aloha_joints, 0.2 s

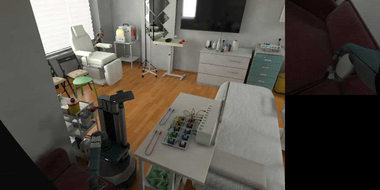R joints -38 38 75 32 -12, 601 425 563, 7 -10 -99, 68 73 -3, 17, tips 17 25 107, 17 69 108, 6 43 74. Torso joints 146. Base. Camera 1021 1097 1915, -73 -47 -49, -53 85 -3
[-0.655, 0.659, 1.303, 0.550, -0.208, 0.17, 0.017, 0.025, 0.107, 0.017, 0.069, 0.108, 0.006, 0.043, 0.074, 0.146, 0.000, 0.000, 0.000]

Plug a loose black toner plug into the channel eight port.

[-0.730, 0.714, 1.237, 0.545, -0.245, 0.17, 0.017, 0.024, 0.107, 0.017, 0.069, 0.108, 0.006, 0.043, 0.074, 0.146, 0.000, 0.000, 0.000]
